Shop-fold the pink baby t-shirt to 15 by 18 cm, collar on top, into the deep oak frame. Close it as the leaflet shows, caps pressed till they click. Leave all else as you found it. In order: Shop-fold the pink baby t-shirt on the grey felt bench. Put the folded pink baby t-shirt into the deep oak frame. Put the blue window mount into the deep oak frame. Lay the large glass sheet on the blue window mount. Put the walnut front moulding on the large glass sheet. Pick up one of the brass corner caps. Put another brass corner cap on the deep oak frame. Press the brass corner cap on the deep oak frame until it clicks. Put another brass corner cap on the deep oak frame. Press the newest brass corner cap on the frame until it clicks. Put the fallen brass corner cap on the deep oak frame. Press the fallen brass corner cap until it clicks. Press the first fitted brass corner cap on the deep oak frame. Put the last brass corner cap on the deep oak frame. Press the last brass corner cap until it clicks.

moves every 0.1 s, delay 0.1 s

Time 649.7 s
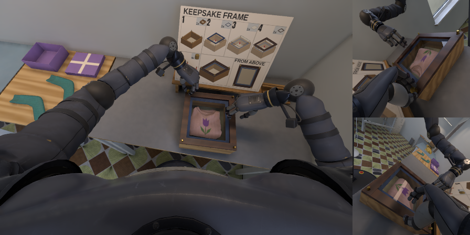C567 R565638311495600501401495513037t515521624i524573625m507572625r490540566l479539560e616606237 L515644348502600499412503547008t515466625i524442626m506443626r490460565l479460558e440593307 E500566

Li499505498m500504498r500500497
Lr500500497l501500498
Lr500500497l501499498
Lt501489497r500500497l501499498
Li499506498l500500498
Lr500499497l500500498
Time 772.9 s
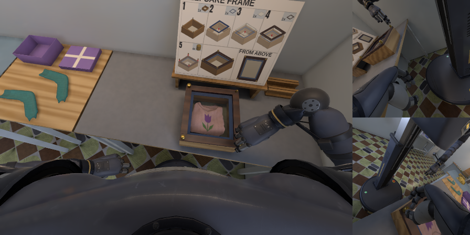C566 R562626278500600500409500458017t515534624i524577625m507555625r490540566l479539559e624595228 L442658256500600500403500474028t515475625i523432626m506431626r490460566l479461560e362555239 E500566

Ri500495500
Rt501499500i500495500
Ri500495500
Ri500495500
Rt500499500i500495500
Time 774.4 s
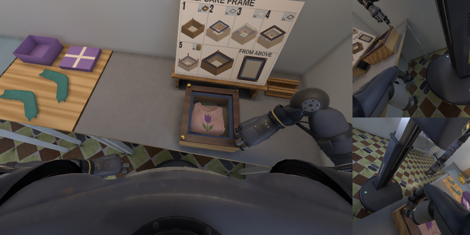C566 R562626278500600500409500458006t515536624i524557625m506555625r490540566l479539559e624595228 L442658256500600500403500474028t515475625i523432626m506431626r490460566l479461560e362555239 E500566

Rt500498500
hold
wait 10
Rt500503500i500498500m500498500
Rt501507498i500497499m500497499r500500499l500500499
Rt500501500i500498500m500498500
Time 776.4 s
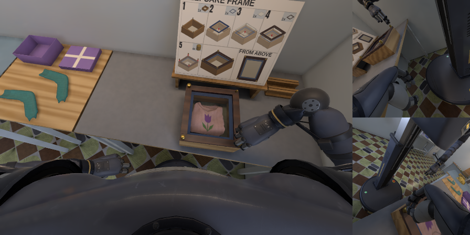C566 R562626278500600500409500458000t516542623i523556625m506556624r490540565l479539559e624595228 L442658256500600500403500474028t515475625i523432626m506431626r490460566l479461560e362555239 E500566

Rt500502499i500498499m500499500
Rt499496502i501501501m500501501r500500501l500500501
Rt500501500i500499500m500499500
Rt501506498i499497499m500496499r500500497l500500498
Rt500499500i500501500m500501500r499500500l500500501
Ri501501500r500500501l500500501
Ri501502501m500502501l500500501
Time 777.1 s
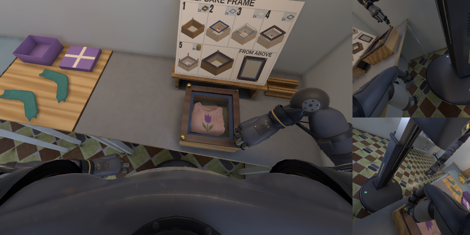C566 R562626278500600500409500458000t515541623i523555625m506554624r490540565l479539559e624595228 L442658256500600500403500474028t515475625i523432626m506431626r490460566l479461560e362555239 E500566

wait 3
R500501501
hold
R500502501
R500503501
R500504501
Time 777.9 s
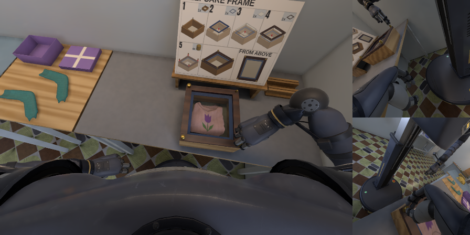C566 R562627279500600500409500458002t515538624i524556626m506556625r490540566l478539560e624596229 L442658256500600500403500474028t515475625i523432626m506431626r490460566l479461560e362555239 E500566

R500505501
R500505500
R501505500
R501506500m500502501
R502506500
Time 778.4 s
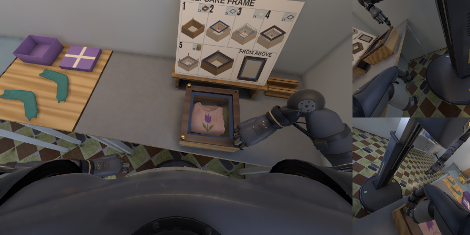C566 R562629279499600501410500457002t515538624i524556626m506554624r490540566l478539560e623596228 L442658257500600500403500474028t515475625i523432626m506431626r490460566l479461560e362555239 E500566

R502506501t500499501
R502506501m501503503
Rm501504504
hold
Rm500505504
hold
Rm500506505
R503507501
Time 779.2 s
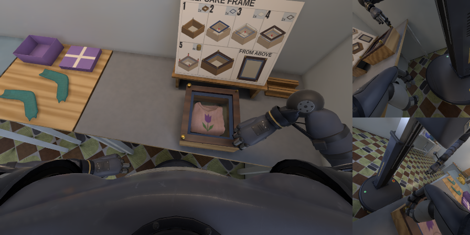C566 R561629279499600501410500457002t515538625i524556626m506554624r490540566l478539560e623596228 L442658257500600500403500474028t515475625i523432626m506431626r490460566l479461560e362555239 E500566

R503509501m501507505e496504498
R503510501
R503511501m501508506
R503512501m501509506
R504513501t499501499m501510506
Rm501511506
Rm501512507
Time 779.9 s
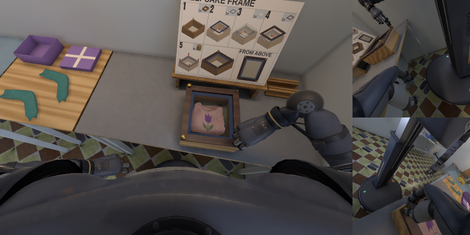C566 R562629279499600501410500457003t515537624i524556626m506553623r490540566l478539560e623597228 L442659257500600500403500474028t515475625i523432626m506431626r490460566l479461560e363555239 E500566

hold
Rm501513508
R504512501
R504510501t499502500m501514508
R504508501m501515509
R503506501
R503504501m501515508
R502502500t500501500m500508503
R501497499m499492495
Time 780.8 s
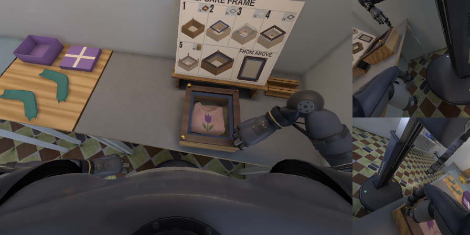C566 R562629279500600501409500457008t514539624i524556626m507567631r490540566l478539560e623597228 L442658256500600500403500474028t515475625i523432626m506431626r490460566l479461560e362555239 E500566

R500495499m499489494
R500495500t501499500m500491495
hold
hold
R500500500
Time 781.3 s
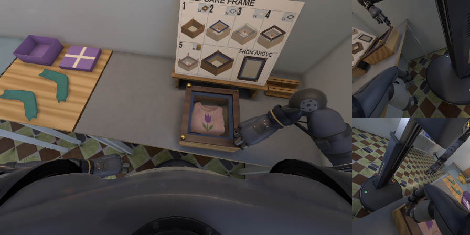C566 R562628279500600500409500458003t515538624i524556626m506556625r490540566l478539560e623596228 L442658257500600500403500474028t515475625i523432626m506431626r490460566l479461560e362555239 E500566

hold
Rt500495500i500504500m500504500
Rt500489500i500510500m500510500
hold
hold
hold
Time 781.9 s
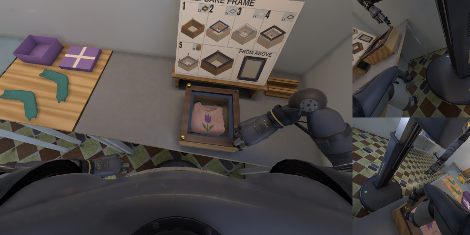C566 R562628279500600500409500458022t515529624i524565626m507565625r490540566l478539560e623596228 L442658256500600500403500474028t515475625i523432626m506431626r490460566l479461560e362555239 E500566

hold
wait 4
R500502500
R500504500
R500505500
R500505500
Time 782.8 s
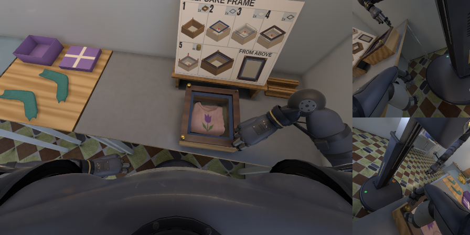C566 R562629279500600500409500457024t515527624i524566626m507566625r490540566l478539560e623596228 L442658256500600500403500474028t515475625i523432626m506431626r490460566l479461560e362555239 E500566

R499505500
R499504499
R500504499
R500505500
hold
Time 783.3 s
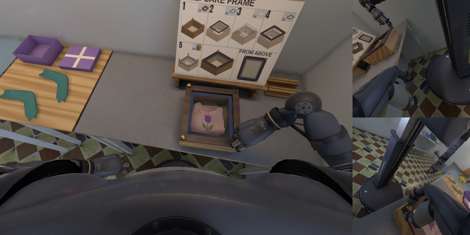C566 R562631279500600500409500458024t515527624i524566626m507566625r490540566l478539560e622597227 L442658256500600500403500474028t515475625i523432626m506431626r490460566l479461560e362555239 E500566

hold
hold
Rt500505500i500494500m500495500
hold
Rt500505500i500494500m500495500
Rt500504500i500493500m500495500
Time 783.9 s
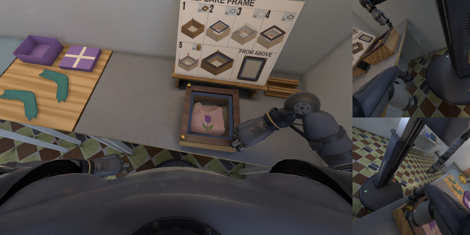C566 R562632279500600500409500458015t515531624i524561626m507562625r490540566l478539560e622597227 L442658256500600500403500474028t515475625i523432626m506431626r490460566l479461560e362555239 E500566

Rt500504500i500494500m500495500
Rt500504500i500493499m500499500
Rt500504499i499497499m500498499r500500499
Rt501512496i498495497m499494497r500500497l500500498
Rt502519493i497492496m499490495l501500497
Rt502513495i498493497m499493496r500500497
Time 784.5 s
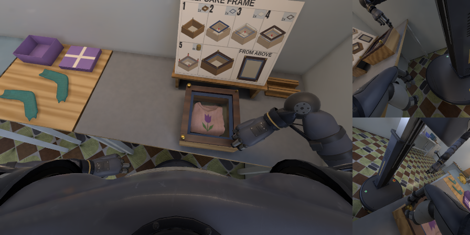C566 R562632279500600500409500458009t515534624i524556626m507559626r490540565l478539559e622597227 L442658257500600500403500474028t515475625i523432626m506431626r490460566l479461560e362555239 E500566

Rm500493497r500500497l501501497
Rr500500497
Rr500500497l500500498
Rt502513496r500500497l500500498
Rl500500498
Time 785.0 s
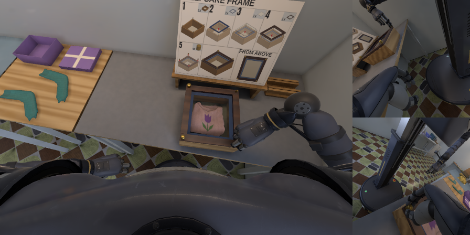C566 R562632279500600500409500457008t515535624i524556625m506559625r490540561l479540555e622597227 L442658256500600500403500474028t515475625i523432626m506431626r490460566l479461560e362555239 E500566

Rt502514496r500501497l500501498
Rt502514495m499492496l500501498
Ri498492497
Rt502515494r499501499l500501499
Rt502515495
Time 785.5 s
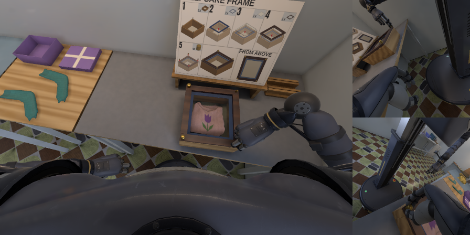C566 R562632279500600500409500457007t515535624i524556625m506559625r490541557l478541552e622597227 L442658256500600500403500474028t515475625i523432626m506431626r490460566l479461560e362555239 E500566

Rr499501499
Rr500502499
hold
hold
hold
R500498500t501516494
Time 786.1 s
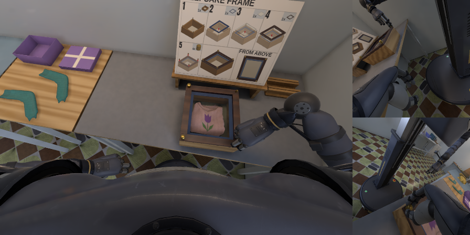C566 R562632279500600500409500457007t515535624i524556625m506559625r490543556l478542551e622597227 L442658257500600500403500474028t515475625i523432626m506431626r490460566l479461560e362555239 E500566

Ri498491497m500492496
R499497500t502517494m500491496
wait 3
Rt501509497i499495498m500495498
Rt499500500i500499500m500499500
Rt500499500i500502500m500502500
Rt500498500i500503500m500503500
Rt500497499i500504499m500504499
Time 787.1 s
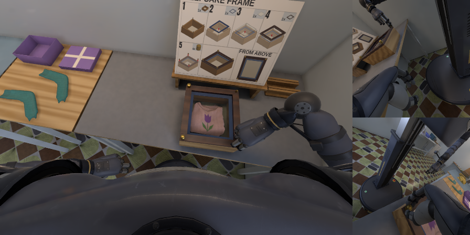C566 R561631279500600500409500458011t515533624i524558626m506560626r490543556l478542551e622597227 L442658256500600500403500474028t515475625i523432626m506431626r490460566l479461560e362555239 E500566

Rt500492500i500511500m500507500r500499502l500499501
Rt500492500r500496503l500499504
Rt500495501i500506500r500499505l500499503
Rr500499503l501499505
Rr500501505l501499504
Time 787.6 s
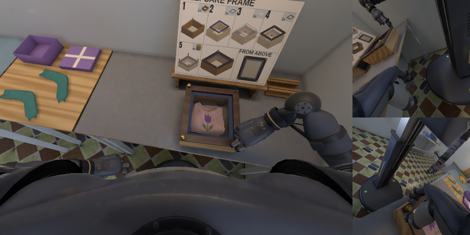C566 R562631279500600500409500458028t514525624i524569626m506568625r490541560l478540554e622597227 L442658256500600500403500474028t515475625i523432626m506431626r490460566l479461560e362555239 E500566

Rl500500503
Rr500501503l500500502
Rr500500502
hold
Rl501499501
Rr500499501
hold
R500498500 L501497502t500494500i500506500m500506500
R500497500 L503493505
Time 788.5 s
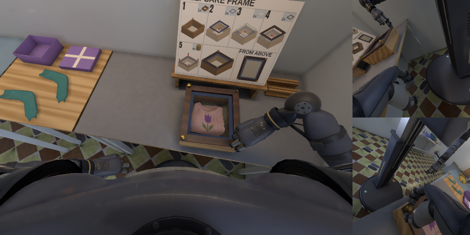C566 R562631279500600500409500458028t514525625i524568625m506568626r490540566l479539560e622597227 L442658256500600500403500474028t515475625i523432626m506431626r490460566l479461560e362555239 E500566

R501495500 L505486509t500494500i500506500m500506500
R501492500 L507480512t500495500i500506500m500507500
R501491501 L510477516t500495500i500506500m500506500
R503493502 L513477520t500495499m500506499
R505495503501500501500 L515479523500501500500i500503499m500503499
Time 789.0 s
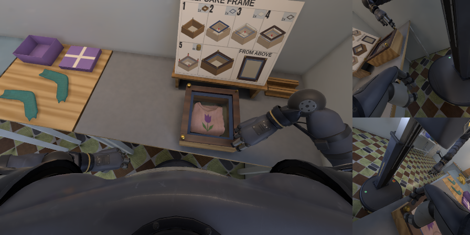C566 R562628279500600500409500458028t514525625i524568625m506568626r490540566l479539560e623596228 L445650262500600500403500474010t515466625i523441626m506441626r490460566l479461560e362552240 E500566

R507497504 L517483525500502500500t501492498i500505498m500505498r500500499l500500498
R509498505502501501500 L519487527t501500500i500501500m500501500r500499500l500500499
R509499505 L520488527500501500500t500497499i500502499m500502499r500500499
R509499505502500501500 L520488527500501500500t499502501i500498501m500498501r500500501l500500501
R509499505503500501500 L520489528500502500500
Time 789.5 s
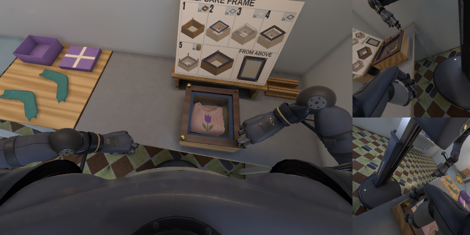C566 R566626281498600503409500458028t514525625i524568625m506568626r490540566l479539560e624595227 L454641275500600500403500477000t516461623i523446625m506446625r490460565l479461559e363563242 E500566

R509500505 L521491529
R510500505502501501500 L521491529500501500500
R510500506502501501500 L521490529500501500500
R510500506502501501500 L520489527500501500500
R510500505503500500500 L520489527500501500500
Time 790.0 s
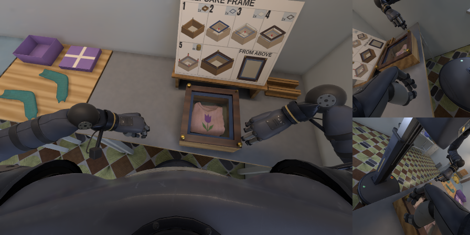C566 R571626284496600507409499459028t514525625i524568625m506568626r490540566l479539560e624594225 L465636291500600499402500479003t515462624i523444626m506444625r490460566l479461559e371583253 E500566

R509500505502500500500 L521490527
R509499505502500501500 L521491526500501500500
R508498505502500501500 L522492527
R508498504502501501500 L522493527501501500500
R509499505502501501500 L523494527
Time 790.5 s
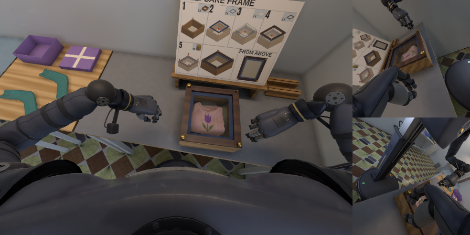C566 R575625287495599511409500459028t514525625i524568625m506568626r490540566l479539560e624593224 L477631305500600499402500481003t515462624i523444626m506444625r490460566l479461559e383594268 E500566

R510500505502500501500 L523494528500501500500
R510501506502500501500 L522493529500502500500
R510501506502501501500 L522493529
R510500506503501501500 L522494528501501499500
R510500505 L522494528
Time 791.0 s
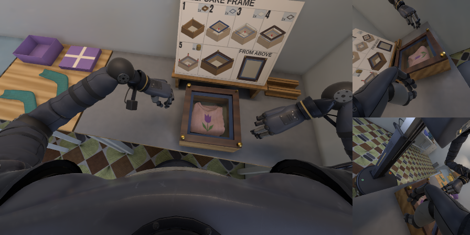C567 R581625290493599515408499460028t514525625i524568625m506568626r490540566l479539560e624594223 L489627320499600499401499484003t515462624i523444626m506444625r490460566l479461559e397598283 E500566

R510500505502500500500 L523494528500501500500
R510500506503501501500 L524496528500501500500
R510501506503501501500 L525498527
R510501506502500501500 L525500525
R510500506502500501500 L526501525
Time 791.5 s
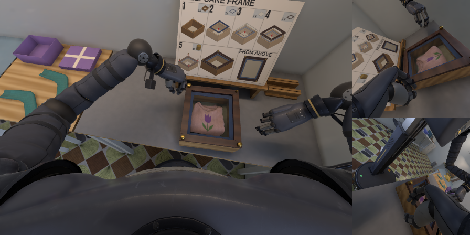C567 R586626293491598520408500462028t514525625i524568625m506568626r490540566l479539560e623594222 L502625335500600499401500485003t515462624i523444626m506444625r490460566l479461559e412597296 E500566

R509500505502501501500 L524502523
R507500504502501500500 L521503518
R505500502e504493499 L515502513
R504500502501500500500e507489499 L510501509
Re505492499 L506500505
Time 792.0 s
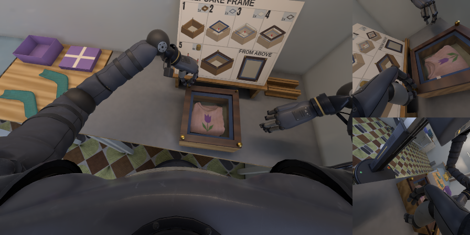C567 R590626296490597523407500462028t514525625i524568625m506568626r490540566l479539560e624593222 L513626346500600499401500485003t515462624i523444626m506444625r490460566l479461559e425596302 E500566

L502500502
hold
hold
hold
L500501499
L500502499
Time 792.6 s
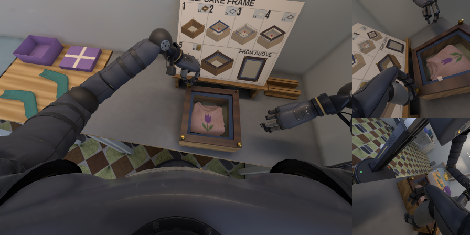C566 R591626296490597523407500462028t514525625i524568625m506568626r490540566l479539560e625591222 L515626348500600499401500485003t515462624i523444626m506444625r490460566l479461559e427595303 E500566

L499503498
L499503498
L500504498
L500505499
L500505500
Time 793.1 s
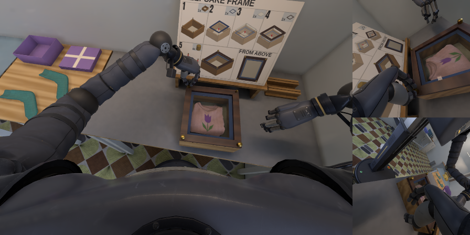C566 R591626296490597523407500462028t514525625i524568625m506568626r490540566l479539560e625591222 L515628347500600500401500485003t515462624i523444626m506445625r490460566l479461559e427596303 E500566

L499507500
L498508499
L498509499m500497502
hold
L497509500
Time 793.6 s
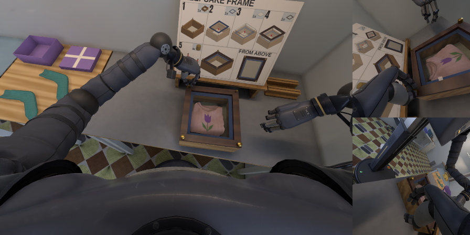C566 R591626297490597524407500462028t514525625i524568625m506568626r490540566l479539560e625591222 L515629347501600500401501485002t515462624i523444626m506446623r490460566l479461559e427597303 E500566

L497509500m501496504
Lm501495504
hold
Lm501494504
Lm501494505
L497511499m501493505
L497512499
L497513499m500492505
L497515499m500491505
L497516499m500491506
L497517499t501500500m501490506
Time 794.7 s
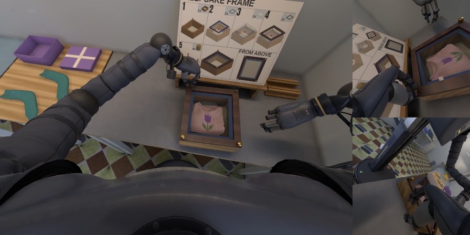C566 R591626297490597524407500462028t514525625i524568625m506568626r490540566l479539560e625591223 L516629348502600501401502485002t515463624i523444626m506446623r490460566l479461559e427597303 E500566

Lm501490506
Lt500499500m501489507
hold
Lm501489507
L497516498m501488507
L497514498
L497512498t499498500m501487507
L497509498
L497507498
